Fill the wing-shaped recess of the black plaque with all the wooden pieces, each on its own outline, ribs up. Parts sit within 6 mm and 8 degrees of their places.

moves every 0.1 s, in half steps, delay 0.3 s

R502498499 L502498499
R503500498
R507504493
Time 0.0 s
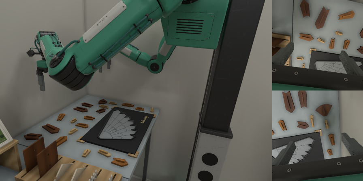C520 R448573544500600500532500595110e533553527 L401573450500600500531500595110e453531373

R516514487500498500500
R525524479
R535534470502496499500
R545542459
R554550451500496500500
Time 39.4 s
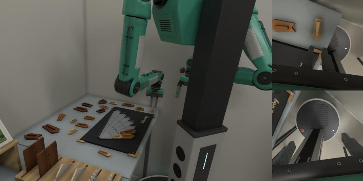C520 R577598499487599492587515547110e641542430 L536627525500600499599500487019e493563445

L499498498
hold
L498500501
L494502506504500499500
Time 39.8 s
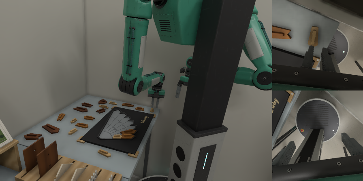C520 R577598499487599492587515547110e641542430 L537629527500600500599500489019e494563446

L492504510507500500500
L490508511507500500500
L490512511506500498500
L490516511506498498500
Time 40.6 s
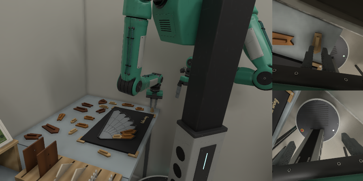C520 R577598499487599492587515547110e641542430 L534633531501600506599500490019e493563446

L501506497
hold
L501502497500500500496
hold
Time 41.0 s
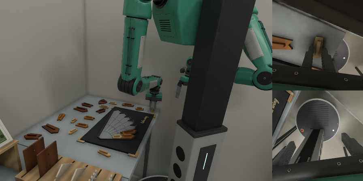C520 R577598499487599492587515547110e641542430 L534636531501600506599500490019e493563447

L501502497500500500496
hold
L499502498500500500497
hold
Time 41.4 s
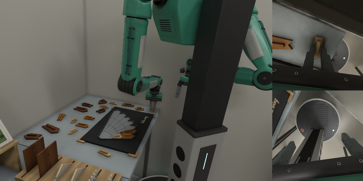C520 R577598499487599492587515547110e641542430 L534636531501600506599500490012e493563447

L499502498500500500497
hold
hold
hold
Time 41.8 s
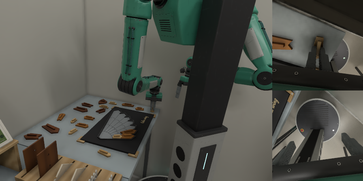C520 R577598499487599492587515547110e641542430 L534636531501600506599500490007e493563447

L499486498
L498468497
L492454488502494499500
L486452475500484500500
L474462457500468500500
L459478438500452500500
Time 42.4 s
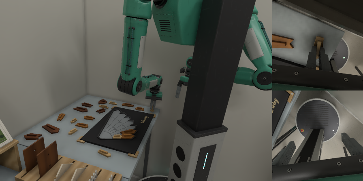C520 R577598499487599492587515547110e641542430 L534631531501600506600500490007e492563445

L447492420501440502500
L441498407501432502500
L437500403500428500500
L437500403500428500500e515476392
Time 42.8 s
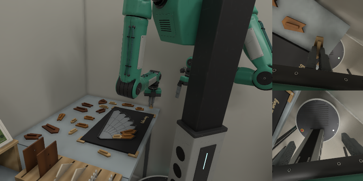C520 R577598499487599492587515547110e641542430 L527625521499600507598499518007e493562429

L437502403498428501500e518470395
L438502402498428501500
L437500400498428501500
L437500400499428503500
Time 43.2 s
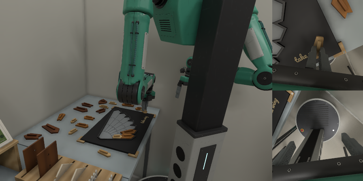C520 R577598499487599492587515547110e641542430 L514625500496600506576499565007e496557405

L439500404499430503500
L438500402498430501500
L438500402500428500500
L438500405500428500500e545452444
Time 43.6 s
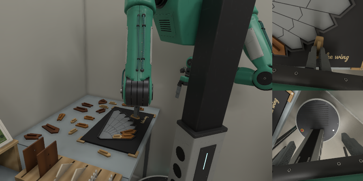C520 R577598499487599492587515547110e641542430 L499625476494600502526500597007e505548386

L446502414498436501500e540460459
L454502430499450503500e535470473
L470510450498466501500e523482485
L482516469498482501500
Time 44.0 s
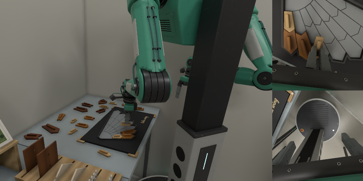C520 R577598499487599492587515547110e641542430 L486625456494600499475500597007e514538374

L491514487
L498504497500498500500
hold
hold
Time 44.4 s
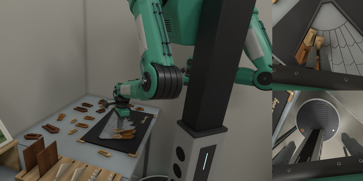C520 R577598499487599492587515547110e641542430 L481627449494600497459500591007e517536372

L493502504500502500500
L489506505500504500500
L491508504
L497508502
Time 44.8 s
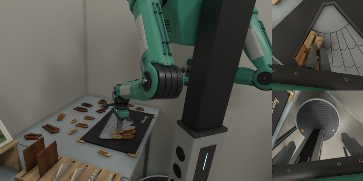C520 R577598499487599492587515547110e641542430 L481627449494600498459500591007e517536372

L498510501
L501512502
L506510501
L507504500
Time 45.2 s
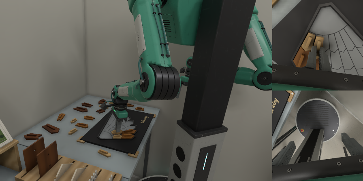C520 R577598499487599492587515547110e641542430 L479629449494600497460500592007e516537373

L506502498
L504504499
hold
hold
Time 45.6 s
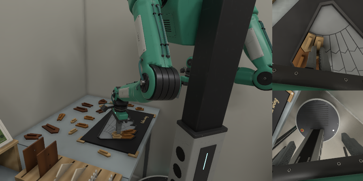C520 R577598499487599492587515547110e641542430 L480631449494600497460500592007e516537373

hold
L503500501500500500504
hold
L498488508500498500508
L492468520
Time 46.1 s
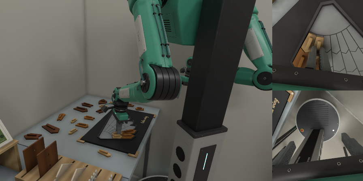C520 R577598499487599492587515547110e641542430 L480632449494600498460500592011e516537373

L482462538501494497500
L473472558501488497500e487536539
L464486581501484497500e482552564
L458496599501482497500e478562586
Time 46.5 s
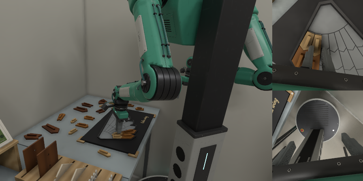C520 R577598499487599492587515547110e641542430 L479626453494600498458500591019e516539375

L452500610501480497500e473564601
L449500612502480499500e470560608
L449498612502480499500e470552611
L451498608502480499500e470542611
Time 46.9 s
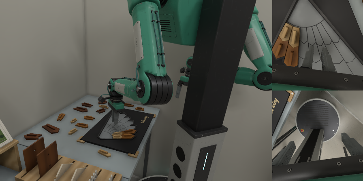C520 R577598499487599492587515547110e641542430 L470625472497600498447500584019e511551392

L451498608503480498500e468534612
L451498611503480498500e465526614
L455500603502482499500
L462502587502484499500
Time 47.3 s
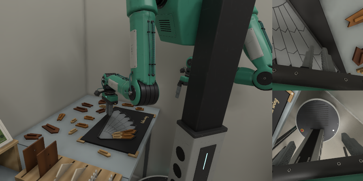C520 R577598499487599492587515547110e641542430 L460625493498600498436500577019e505560416

L472508566502488499500
L481518544
L489518524502498499500
L497508507
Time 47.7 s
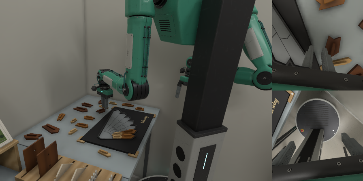C520 R577598499487599492587515547110e641542430 L450626513500600500426500567019e498563436

L500500500501500502500
hold
hold
L507478503500512500500
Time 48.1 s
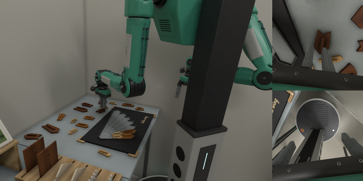C520 R577598499487599492587515547110e641542430 L448629518501600500425500566019e497563440

L512458507500526500500
L519456511500550500500e467500483
L527464516502572499500e451498480
L529462519502582499500
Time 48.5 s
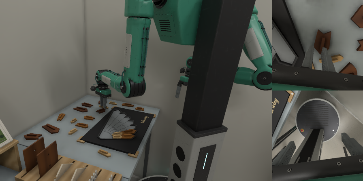C520 R577598499487599492587515547110e641542430 L449626519500600500429500571019e496563439

L529460519502578499500
L524472515500554500500
L517488508499530498500
L508498502
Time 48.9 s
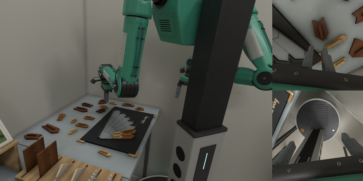C520 R577598499487599492587515547110e641542430 L455618522500600500473500596019e486562435

L503500501500502500500
hold
L502498499
hold
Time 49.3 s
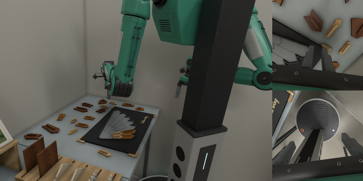C520 R577598499487599492587515547110e641542430 L458615524500600500493500600019e484562435

hold
L501498497
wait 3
L497504495500488500500
L492514491500472500500
L483528485500448500500
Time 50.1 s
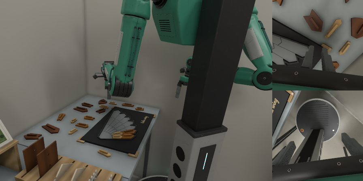C520 R577598499487599492587515547110e641542430 L458615524500600500493500600019e484562435

L474538479500426500500
L470542476500418500500e546504513
L471544478499422503500e539502515
L477532484499446503500
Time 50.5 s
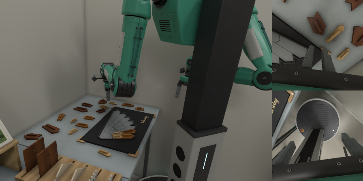C520 R577598499487599492587515547110e641542430 L454621521501600500459500591019e491563437

L486520490500470500500
L494508494
L499502498501498502500
L501498497
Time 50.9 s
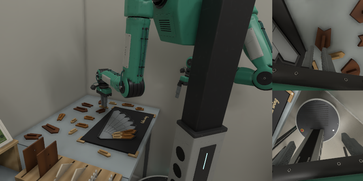C520 R577598499487599492587515547110e641542430 L449628518500600500426500567019e496563439

hold
L502494499500502500500
L505476504500512500500
L512460507500526500500
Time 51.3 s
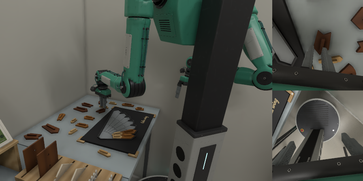C520 R577598499487599492587515547110e641542430 L448629517500600501424500565019e497563439

L520458513500552500500
L527464516500574500500
L531462518500580500500e447496485
L531460518502574499500e447494489
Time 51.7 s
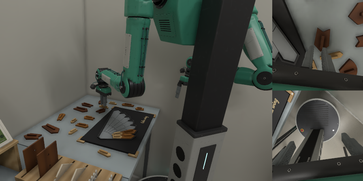C520 R577598499487599492587515547110e641542430 L451622519500600500439500580019e494563437

L524472515502554499500
L515490509499530498500
L508498505
hold
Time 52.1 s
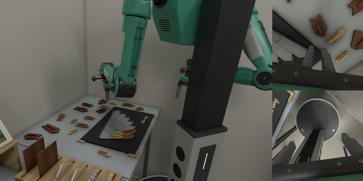C520 R577598499487599492587515547110e641542430 L456615523500600500484499599019e484562435

hold
hold
L497504495500488500500
L492514491500474500500
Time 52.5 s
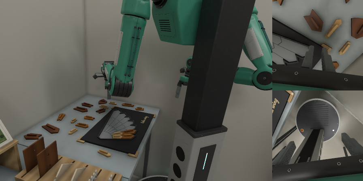C520 R577598499487599492587515547110e641542430 L458615524500600500492500600019e484562435

L481528486500450500500
L472538480501428502500
L471544478501420502500
L473544477498424501500
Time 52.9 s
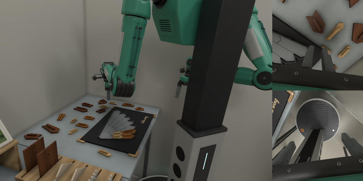C520 R577598499487599492587515547110e641542430 L455619523501600500473500596019e487562436

L479532483498446501500
L486518490501470502500
L492508495501488502500
hold
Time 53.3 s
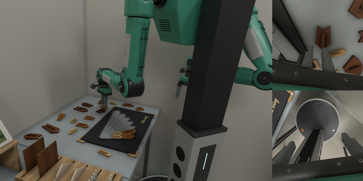C520 R577598499487599492587515547110e641542430 L449627518501600500428501570019e497563439

hold
hold
L506476501500512500500e488500489
L510458505500528500500
L519456511500552500500
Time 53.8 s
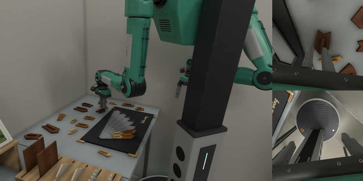C520 R577598499487599492587515547110e641542430 L448629518500600500425500566019e497563440

L527464516500574500500
L532462520502580499500
L532458520502576499500
L524472515500554500500e461496495
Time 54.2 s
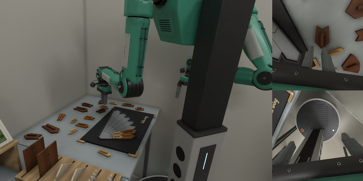C520 R577598499487599492587515547110e641542430 L452621520500600500452500588019e491563436

L516490506499530498500
L508498502
L504500499500502500500
hold
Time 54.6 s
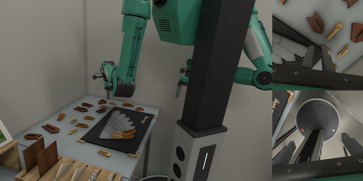C520 R577598499487599492587515547110e641542430 L457615524500600500491500600019e483562435

L502498499
L499498498502498499500
L495504496502488499500
L492514491500474500500
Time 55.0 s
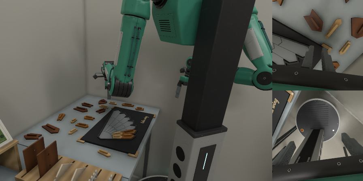C520 R577598499487599492587515547110e641542430 L458615524500600500493500600019e483562435

L484528487498448501500
L474538481498426501500
L471544478500418500500
L471544478500424500500
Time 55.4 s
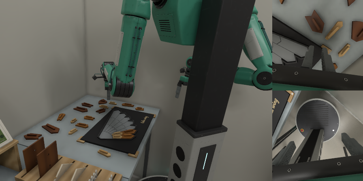C520 R577598499487599492587515547110e641542430 L455618522500600500472500596019e488563436

L479532483499446503500
L485520488499470503500
L493508493500488500500
hold
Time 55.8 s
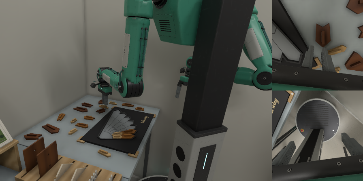C520 R577598499487599492587515547110e641542430 L449627518500600500428500569019e497563439

hold
hold
L507476503501512502500e489500490
L512458507501528502500
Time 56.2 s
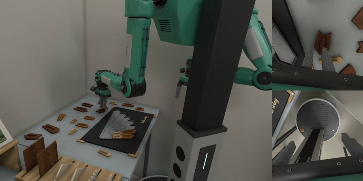C520 R577598499487599492587515547110e641542430 L448629518501600500424500565019e497563440

L519456511500552500500
L527464516500574500500
L532462520500582500500
L532460520502576499500
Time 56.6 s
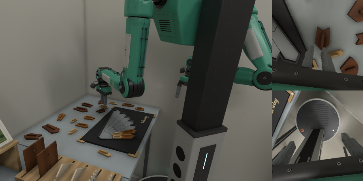C520 R577598499487599492587515547110e641542430 L451621520500600500445500584019e494563437

L524472515501554497500e459494496
L514490507499528498500
L507496503500512500500
hold
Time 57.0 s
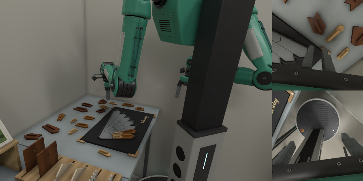C520 R577598499487599492587515547110e641542430 L457615523500600500487500599019e485562435

hold
L502500499
L502500499500498500500
L498506497500488500500
L490514492500474500500
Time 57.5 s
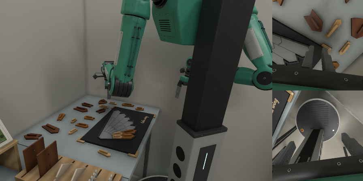C520 R577598499487599492587515547110e641542430 L458615524500600500493500600019e483562435

L481528486500448500500
L472538480500426500500
L471544478500420500500
L471542478498424501500
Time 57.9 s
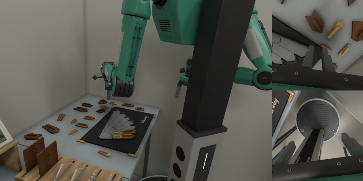C520 R577598499487599492587515547110e641542430 L455618523500600500472500596019e487562436

L479532483499446503500
L488520489501470502500
L494508494
L498502497500498500500
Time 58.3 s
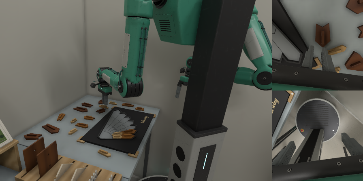C520 R577598499487599492587515547110e641542430 L449627519501600500430501571019e497563439

L499498498
hold
hold
hold
